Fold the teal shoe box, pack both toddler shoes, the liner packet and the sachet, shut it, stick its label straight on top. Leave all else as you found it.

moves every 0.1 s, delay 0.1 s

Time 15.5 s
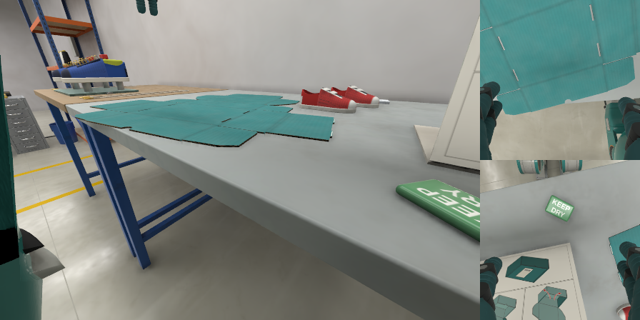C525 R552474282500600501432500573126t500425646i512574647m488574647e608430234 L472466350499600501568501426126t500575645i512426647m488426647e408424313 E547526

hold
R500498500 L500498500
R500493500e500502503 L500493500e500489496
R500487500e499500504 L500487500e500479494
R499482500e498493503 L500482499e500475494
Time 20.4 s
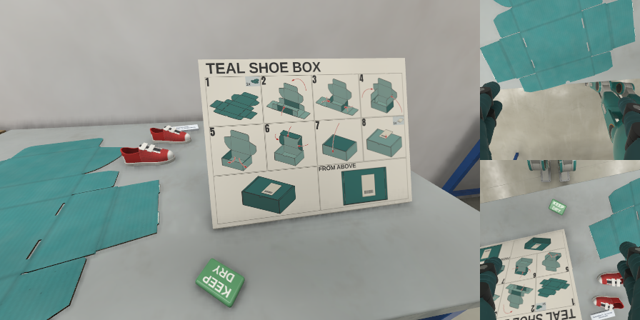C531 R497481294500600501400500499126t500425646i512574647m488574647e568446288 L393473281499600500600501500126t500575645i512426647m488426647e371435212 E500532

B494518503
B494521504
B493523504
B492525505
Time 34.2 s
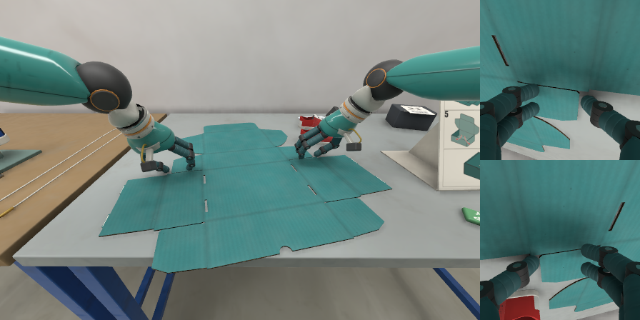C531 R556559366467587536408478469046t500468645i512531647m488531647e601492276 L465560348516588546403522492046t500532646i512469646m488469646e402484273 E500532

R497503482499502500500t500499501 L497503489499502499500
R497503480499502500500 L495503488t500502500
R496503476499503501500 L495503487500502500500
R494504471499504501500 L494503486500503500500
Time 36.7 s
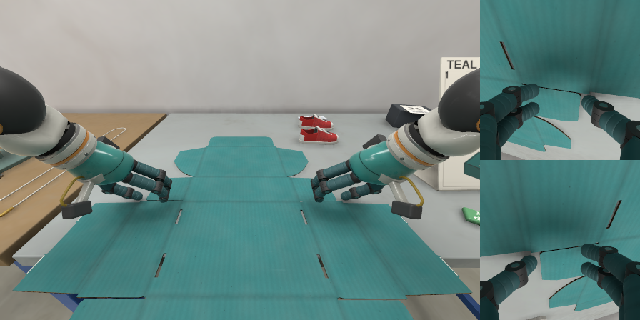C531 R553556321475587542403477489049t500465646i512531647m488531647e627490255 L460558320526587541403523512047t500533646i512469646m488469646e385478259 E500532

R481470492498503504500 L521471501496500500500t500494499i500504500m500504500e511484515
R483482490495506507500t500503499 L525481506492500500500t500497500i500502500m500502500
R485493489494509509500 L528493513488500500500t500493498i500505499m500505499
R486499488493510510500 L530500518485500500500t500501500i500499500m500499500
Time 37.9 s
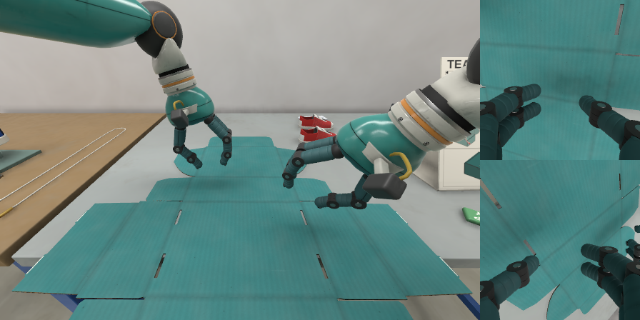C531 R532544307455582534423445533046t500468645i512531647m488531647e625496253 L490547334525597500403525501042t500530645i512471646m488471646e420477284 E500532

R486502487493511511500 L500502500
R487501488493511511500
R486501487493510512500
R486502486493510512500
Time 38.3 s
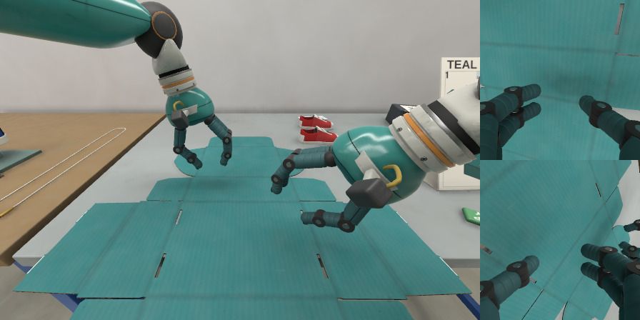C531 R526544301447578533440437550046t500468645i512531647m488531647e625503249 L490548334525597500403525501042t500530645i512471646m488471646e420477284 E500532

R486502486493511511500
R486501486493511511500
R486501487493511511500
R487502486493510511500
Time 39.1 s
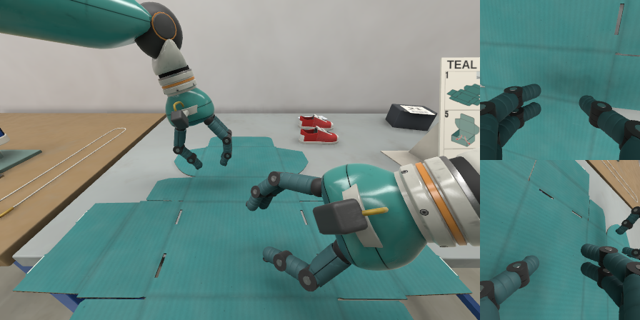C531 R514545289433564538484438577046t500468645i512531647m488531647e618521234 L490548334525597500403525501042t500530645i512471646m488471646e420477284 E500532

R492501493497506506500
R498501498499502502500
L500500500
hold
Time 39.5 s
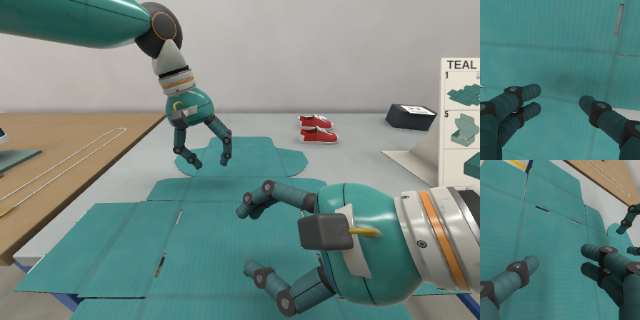C531 R510545286431560541498442581046t500468645i512531647m488531647e615528228 L490548334525597500403525501042t500530645i512471646m488471646e420477284 E500532

B499500500
B491500499
B476499499
B461498498
B452498497
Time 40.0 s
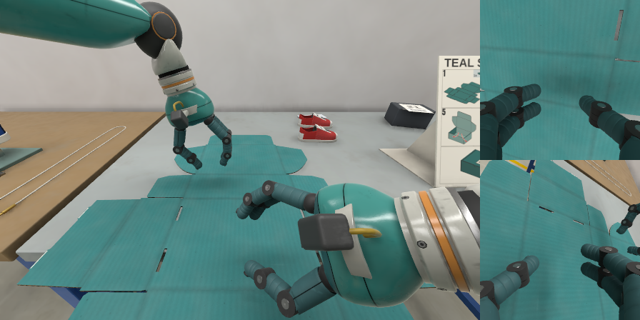C532 R510545286431560540498442582046t500468645i512531647m488531647e615527226 L490548334525597499403525501042t500530645i512471646m488471646e420476282 E500532

B451498497
B457499497
B471499498
B488500499
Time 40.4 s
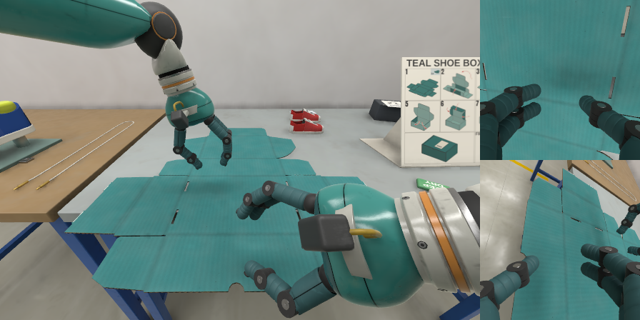C531 R510545286431560541498442581046t500468645i512531647m488531647e615528228 L490547334525597500403525501042t500530645i512471646m488471646e420477285 E500532

hold
hold
hold
hold
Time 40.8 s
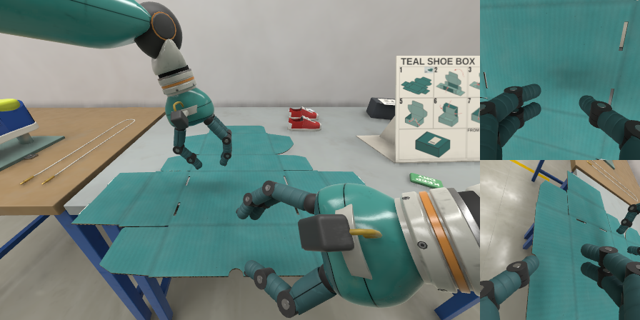C531 R510545286431560541498442581046t500468645i512531647m488531647e615527227 L490548334525597500403525501042t500530645i512471646m488471646e420477283 E500532

hold
hold
hold
R497516493501500500500 L498509501
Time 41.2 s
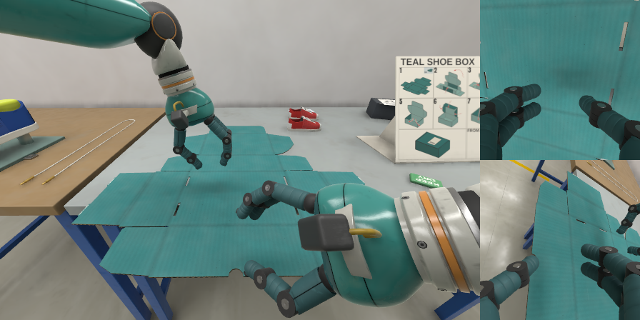C531 R510545286431560541498442581046t500468645i512531647m488531647e615528228 L490548334525597500403525501042t500530645i512471646m488471646e420477284 E500532

R495532487502501500500 L496518501
R497537491506506498500 L495522500500499500500
R499534499510510496500 L495519501
R500523508510512497500 L497516501
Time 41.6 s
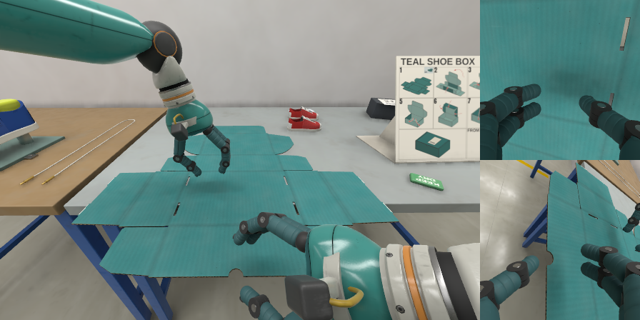C531 R509556283433559546500438579046t500468645i512531647m488531647e611533218 L488554334525597500403525501042t500530645i512471646m488471646e420480283 E500532

R501511515508513499500 L499512500
R501503520505513500500 L500511500
R501500521504512500500 L500510500
R501499513502508500500
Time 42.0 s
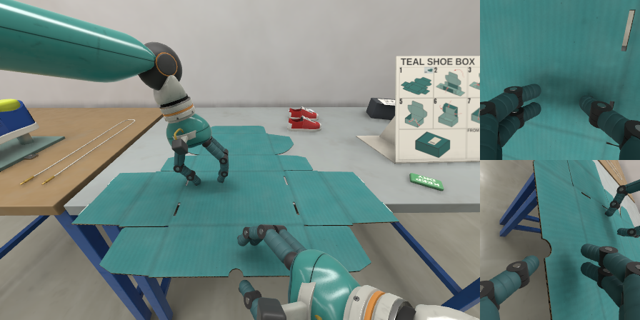C531 R510563288444554562511430571046t500468645i512531647m488531647e600541205 L488560334525597500403525500042t500530645i512471646m488471646e421484283 E500532

R501500504501503500500 L500506500
hold
Lt500503502
Lt500504502
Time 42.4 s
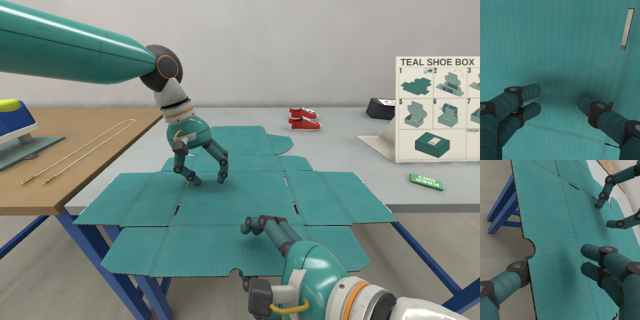C531 R510563293450552569517428567046t500468645i512531647m488531647e595543203 L487560335524597500403524500040t500528644i512471646m488471646e422484283 E500532

hold
R500499502 Lt500505502
R500499503 Lt500505502
Lt500505503
Lt500506503
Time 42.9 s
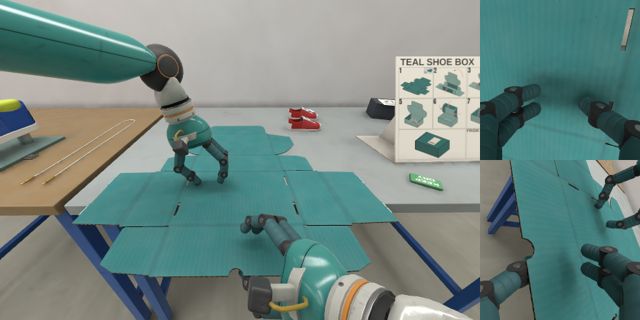C531 R510562293450552569517428567047t500468645i512531647m488531647e595543204 L487560335524597501403524500041t500528645i512471646m488471646e422484283 E500532

L501506500
hold
L501509500t500506502
L500514500t500506502
L500516500
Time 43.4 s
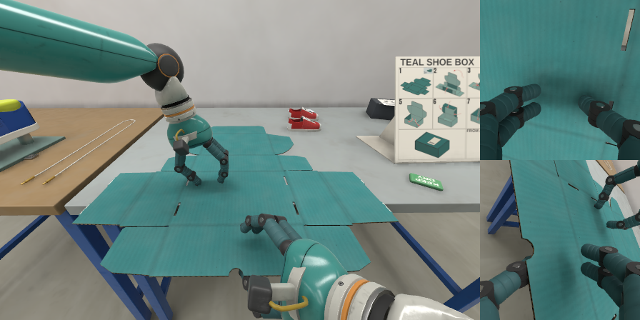C531 R510562293450552569517428567047t500468645i512531647m488531647e595543204 L487560335524597501403524500041t500529646i512471646m488471646e422484283 E500532

Lt500508502
R501497503497500501500
R501491505493499503500
R502486506490498505500 Lt500510503
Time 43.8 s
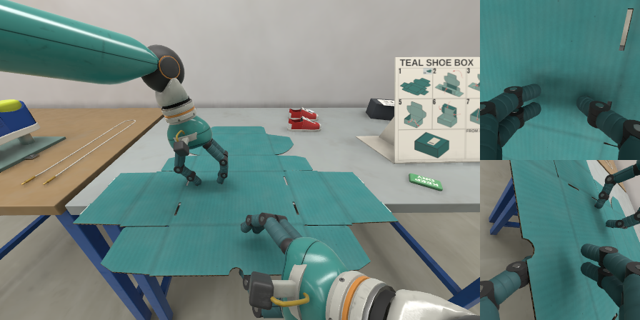C531 R510562293449554567518430569047t500467645i512531647m488531647e595542205 L487561335523597501403523500039t500527644i512471646m488471646e422484283 E500532

R502484507489497505500 Lt500511503
R501483510488496505500 Lt500512503
R500479514487494505500t500502500
R500476519487494502500t500503500e512482550 Lt500512503
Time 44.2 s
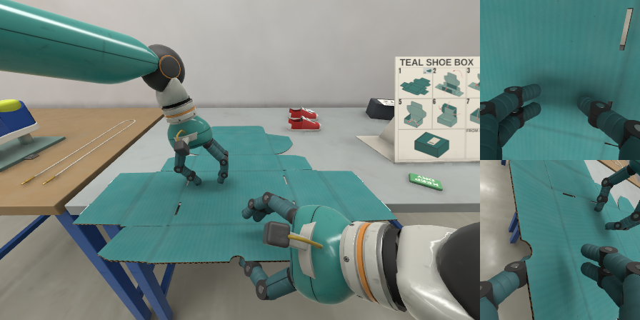C531 R510555295441560554519445581049t500465646i512531647m488531647e600540216 L487560335523597501403523500040t500528644i512471646m488471646e422484284 E500532

R499477522489496497500t500504500e503482553 Lt500513503
R497479524492498492500t500505500 Lt500513503
R497481526494501489500t500506499 Lt500513504
R497484529495502487500t500507499 Lt500514504
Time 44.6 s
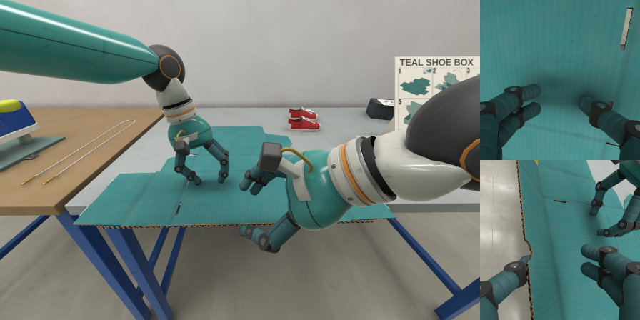C531 R510546303443571542511456589050t500464646i512531647m488531647e601533237 L487560335523597501403523500041t500528644i512471646m488471646e422484283 E500532

R497489532496503487500t500508499
R498494532496504489500t500509499 L500515499
R498500532495504489500
R498504530496504490500t500509498
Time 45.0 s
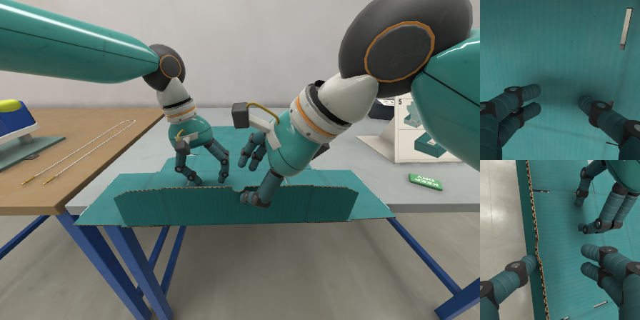C531 R509543315459583538508461592049t500466646i512531647m488531647e593525255 L488560336523597501403523500041t500529645i512471646m488471646e423484284 E500532

R499505525498503493500
R500500512
R501491495501500501500
R502484484501499503500
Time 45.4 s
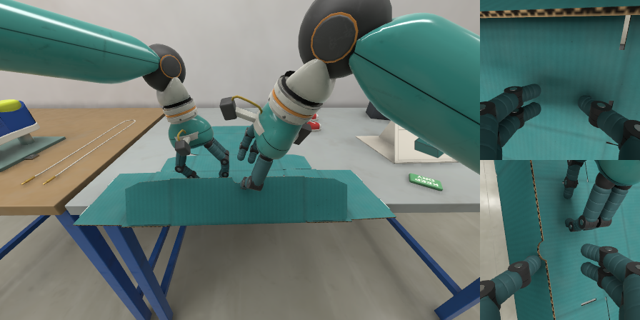C531 R509542321466587537507464593044t500470645i512531647m488531647e586521263 L488560335523597501403523500041t500529645i512471646m488471646e423484284 E500532

R504479481501499502500
R505480486501497500500t500500501i500492500m500492500 L497510500
R504488493501492498500t500501501i500498500m500498500 L493500503
R502494499501487496500t500505499i500495499m500495499 L486485508
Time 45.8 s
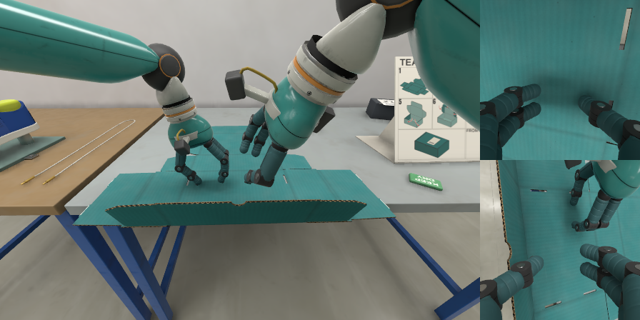C531 R510534313463585537504462592039t500473645i512528647m488528647e590521262 L487560335524597501403524500041t500529646i512471646m488471646e422484283 E500532

R500497502502484496500t500502500i500497500m500497500 L480468512e486480499
R500500502502484496500t500504500i500495500m500495500 L477464514501499495500t500491498i500501500m500501500
R501502502502483495500t500502501 L472479515502497491500t500480495i500506499m500506499
R501503503502483495500t500501500i500499500m500499500 L468494517502494487500t500501497i500501500m500501500
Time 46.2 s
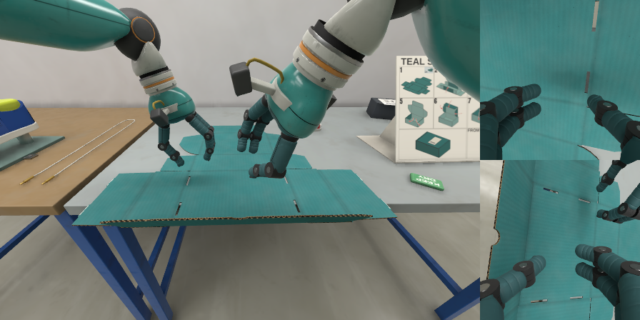C531 R511532314461587530480460589031t500476645i512524646m488524646e592516265 L478547341528596502404528499049t500537648i512471646m488471646e416477282 E500532

R500503503502483496500t500509497i500493498m500493498 L466500519502493485500t500500499
R500503503502483496500t500501500i500498500m500498500 L465502520503493485500t500501501
R500502503502483496500t500505499i500496499m500496499 L465503520504493485500t500495500
R500502502502483495500t500496502i500502501m500502501 L464503520504492484500
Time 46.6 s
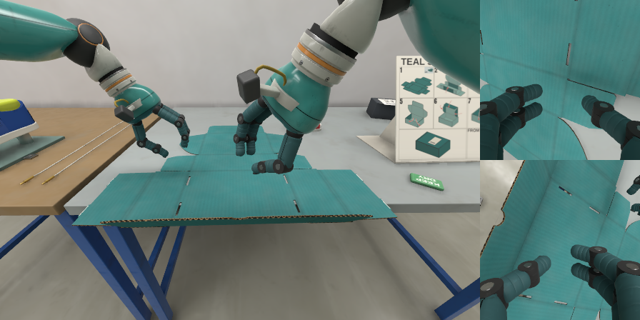C531 R511533315460589523454459579022t500481644i512520646m488520646e594512268 L464546349548587510413549491042t500532646i512473646m488473646e406482276 E500532

R500503502501483495500i500501501m500501501 L465503520504492484500
R500505501502484496500 L466503520504493485500
R500507500502484496500 L466503520504493485500
R500510499502483495500 L473503515503494488500
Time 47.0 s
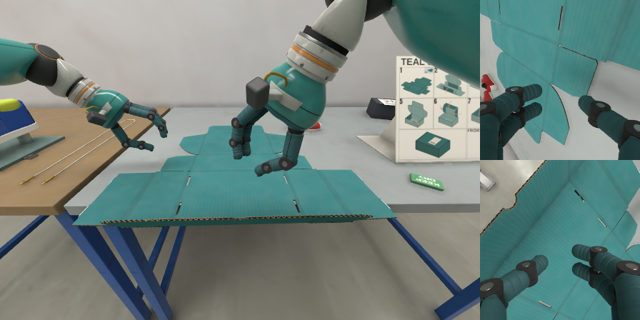C531 R511534315461591516433460563026t500478646i512521647m488521647e594508271 L449547358566572520429569486040t500529645i512472646m488472646e404489273 E500532

R499512498503483495500 L488503506
R499513497504484495500 L498502501
R499514495504484495500 L500501500500500500500
R499516495504484495500
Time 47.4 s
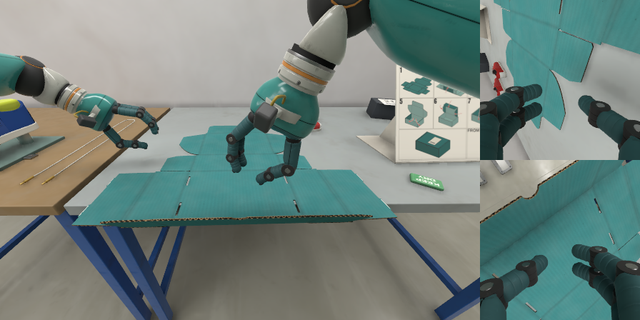C531 R510539314465593512416464541027t500478646i512521647m488521647e593506272 L444547361571567524435575484040t500529645i512472646m488472646e408491274 E500532

R499516495503483495500
R498516495503483495500
R498516495504484495500
R499516495504485496500
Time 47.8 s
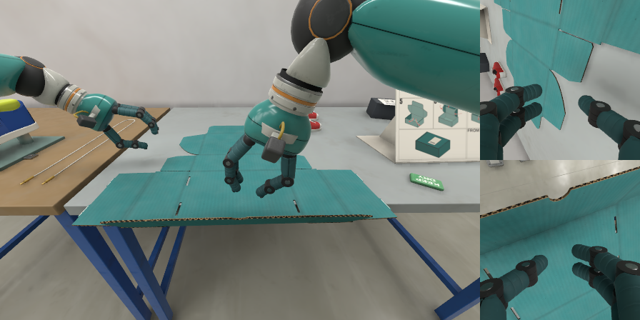C531 R510546312470595508406469516027t500478646i512521647m488521647e592506273 L444547361571566524435575484040t500529645i512472646m488472646e408491274 E500532

R499516496503486496500
R499519497502489497500
R499521499
R500519499
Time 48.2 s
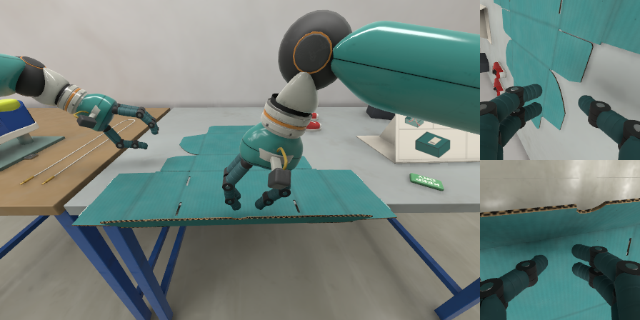C531 R509554310474596507404474497027t500478646i512521647m488521647e591506273 L444547361571566524435575484040t500529645i512472646m488472646e408491274 E500532

hold
hold
L500501500
hold
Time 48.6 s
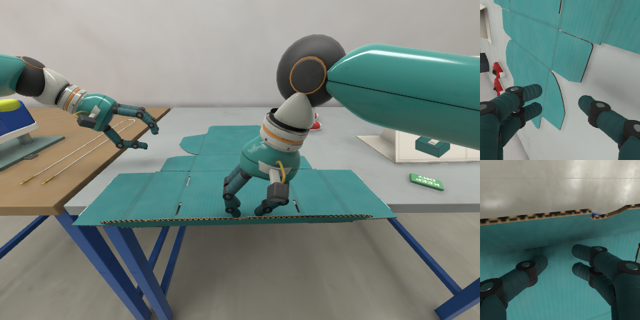C531 R509557310474596507404474497027t500478646i512521647m488521647e591508272 L444547361571566524435575484040t500529645i512472646m488472646e408491274 E500532

hold
hold
R500501500
hold
R500501499
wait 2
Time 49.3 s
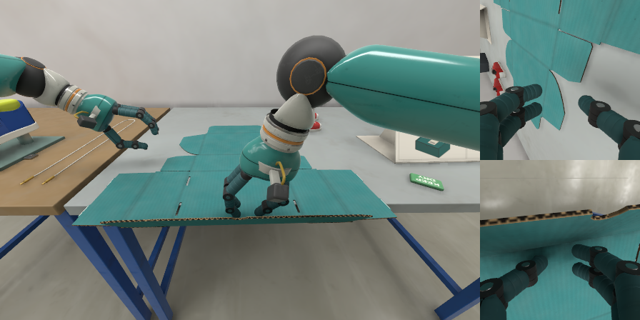C531 R509557310474596507404474497027t500478646i512521647m488521647e591508271 L444548361571566524435575484040t500529645i512472646m488472646e408491274 E500532

hold
R502503503500499499500 L500503498502499498500
R503506505500497499500 L500505497504499497500
R501506504 L499506496505499496500
R501505502501499500500 L500505497506499496500
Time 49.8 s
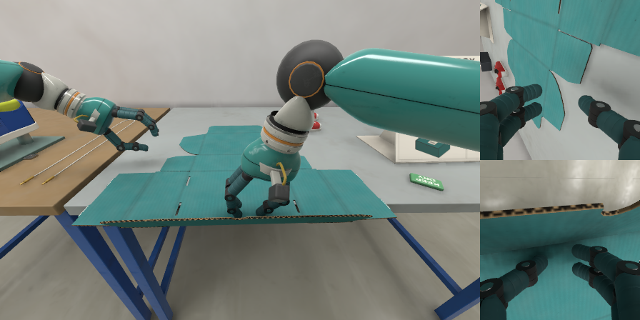C531 R510559311474596507403475495026t500478645i512521647m488521647e591508272 L444549361572564527437577486040t500529645i512472646m488472646e406493272 E500532

R501506501502499500500 L500506497505499496500e491508490
R500506500502500500500 L501505497505499495500e493507491
R500505500502500500500 L500506497505499495500
R500505500502500500500t500497501 L500505497506499496500
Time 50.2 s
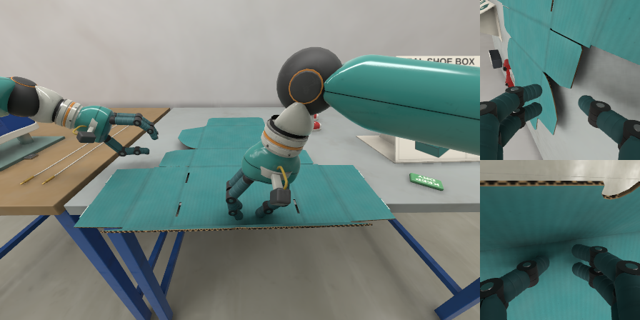C531 R510560312475596509403475494025t500480645i512521647m488521647e591509271 L444551359576557533443582492040t500529645i512472646m488472646e402497268 E500532

R500505500 L500506497506499496500
R500506500501500500500t500496501 L499505498505499496500
R500506500502500500500 L500503498
R500505500t500496502
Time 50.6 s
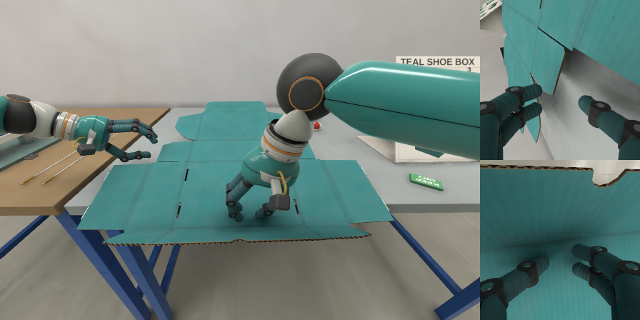C531 R510561312475596511403476493025t500479645i512521647m488521647e591509271 L444553358579549538448585498040t500529645i512472646m488472646e401502264 E500532

Rt500496502
R500503499
Rt500495502
R500503500500500500500
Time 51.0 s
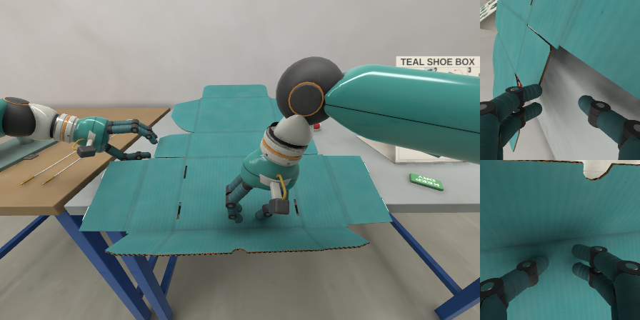C531 R510562312475596513403476493025t500479645i512521647m488521647e591510270 L444553358579548539449586498040t500529645i512472646m488472646e401502264 E500532

hold
R501503500
hold
R501502500
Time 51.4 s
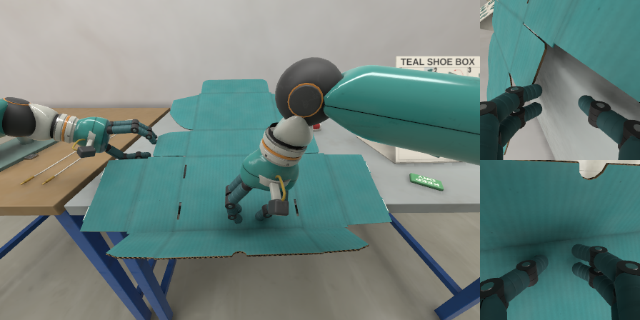C531 R510562312475596513403476492026t500478646i512521647m488521647e591510270 L444553358579548538449586498040t500529645i512472646m488472646e401502264 E500532

R501501500499500501500t500495501
R501500500498500501500
R501499501
R501500501498500500500
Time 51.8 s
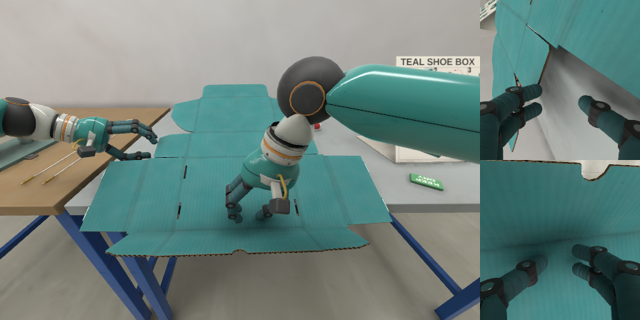C531 R510562311474596512403475492027t500478646i512521647m488521647e591510270 L444553358579548538449586498040t500529645i512472646m488472646e401502264 E500532

hold
Rt500495501 L500501501
hold
hold
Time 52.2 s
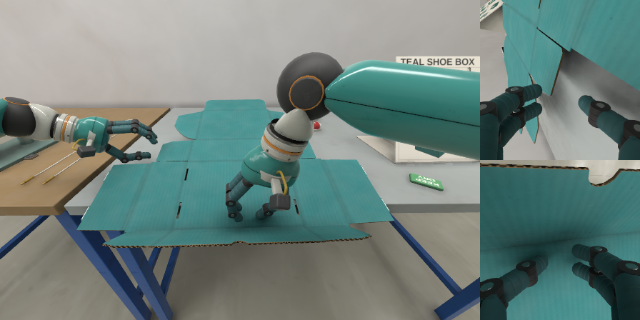C531 R510561311474596510403475493026t500478646i512521647m488521647e591509271 L444553358579548538449586498040t500529645i512472646m488472646e401502264 E500532

L508504502t500496500i500503500m500503500
L516508503i500502500m500502500
L521506502t500497500i500502500m500502500
L520502502t500497499i500502500m500502500
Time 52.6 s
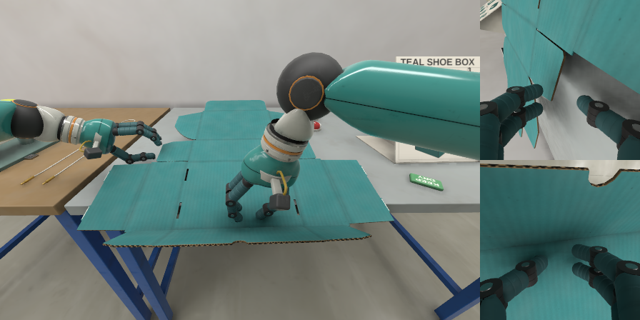C531 R510561311474596510403475493026t500478645i512521647m488521647e591509271 L448555358579548538449586498036t500527645i512474646m488474646e403503265 E500532

L518501501t500492498i500506499m500506499
L515500501t500496500i500504500m500504500
L508500500t500497501i500504501m500504501
Lt500498501i500503501m500503501
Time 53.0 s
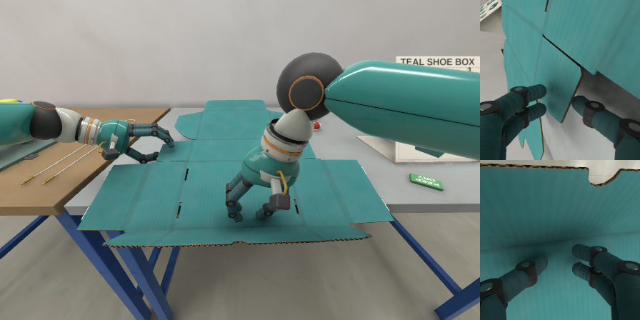C531 R510561311474596510403475493026t500478645i512521647m488521647e591509271 L456555359579548539449586498026t500521644i512478646m488478646e405505265 E500532

Lt500497501i500504501m500504501
L500500501t500496500i500505500m500505500
Lt500495500i500506500m500506500
Lt500495500i500506500m500506500
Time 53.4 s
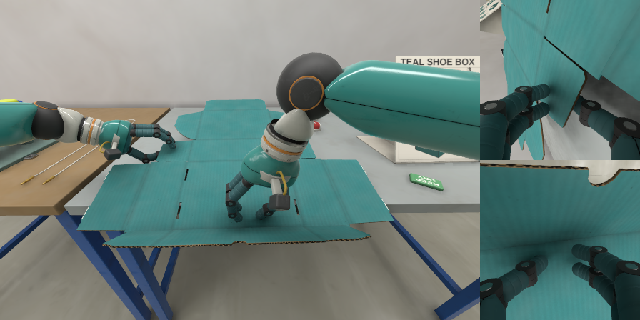C531 R510561311474596510403475493027t500478645i512521647m488521647e591509271 L456555359579548539449586498020t500518646i512482647m488482647e404505265 E500532

Lt500495500i500506500m500506500
Lt500495500i500506500m500506500
Lt500495500i500506500m500506500
Lt500500501i500506499m500501499
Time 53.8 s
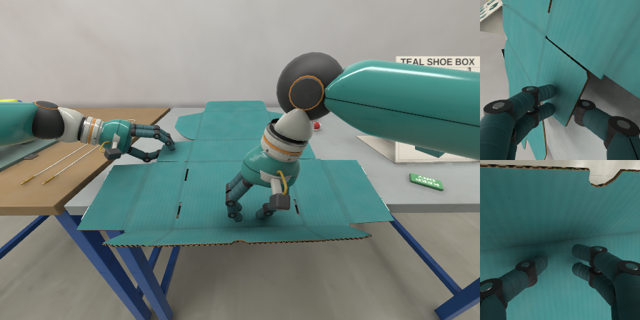C531 R510561311474596510403475493026t500478645i512521647m488521647e591509271 L456555359579548539449586498008t500513645i512488647m488488647e405505265 E500532

Lt500497498i500503498m500504498
Lt500491496i500506497m500507497
Lt500486493i500509496m500511496
Lt500486493i500511495m500511495
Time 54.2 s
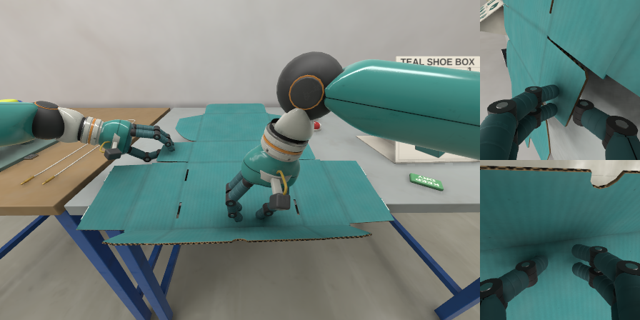C531 R510561311474596510403475493026t500478645i512521647m488521647e591509271 L456555359579548539449586498004t500511645i512491647m488490646e405505265 E500532

Rt500494502 Lt500487494i500511495m500512495
hold
hold
hold
